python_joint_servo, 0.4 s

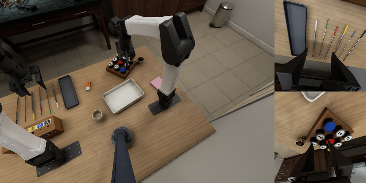R joints 17 5 105 53 99 28, 379 -212 95, 33 -7 -94, 21 98 1, 46. L joints 1 22 81 75 89 1, 397 293 110, 5 -1 -100, 0 100 -1, 75. Camera -102 -31 627, 43 -23 -87, -47 -88 0
right.servo_j([0.290, 0.087, 1.831, 0.917, 1.731, 0.482])
right.gripper.move(0.046)
left.servo_j([0.014, 0.378, 1.409, 1.307, 1.561, 0.016])
left.gripper.move(0.075)

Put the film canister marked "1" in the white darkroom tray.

right.servo_j([0.293, 0.099, 1.878, 0.822, 1.744, 0.494])
